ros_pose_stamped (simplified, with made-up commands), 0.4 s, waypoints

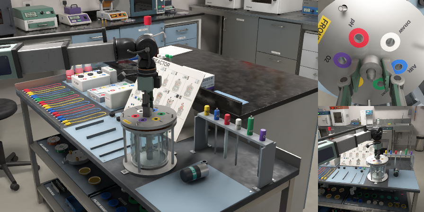R 663 -370 993, 0 1 -100, 77 64 1, 31. Base. Camera -18 -1361 1501, 55 75 -38, 80 -60 -2
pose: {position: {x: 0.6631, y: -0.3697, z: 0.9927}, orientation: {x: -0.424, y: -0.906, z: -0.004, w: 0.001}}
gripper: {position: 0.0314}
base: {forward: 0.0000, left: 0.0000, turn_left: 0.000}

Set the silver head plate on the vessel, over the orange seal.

pose: {position: {x: 0.6625, y: -0.3690, z: 0.9937}, orientation: {x: -0.424, y: -0.906, z: -0.004, w: 0.002}}
gripper: {position: 0.0475}
